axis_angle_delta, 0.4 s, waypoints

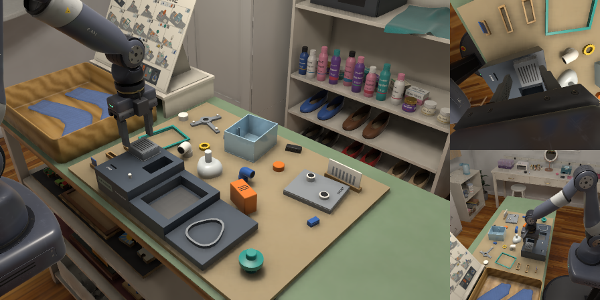R 445 26 131, 0 0 -100, 100 -2 0, 60. Base. Camera -80 -790 716, 59 58 -56, 69 -72 -2

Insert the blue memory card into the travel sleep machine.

position: -4.5 6.9 -0.3; rotation: 0.17 0.69 0.70 0.6; gripper: 1.7
base: 0.0 0.0 0.0
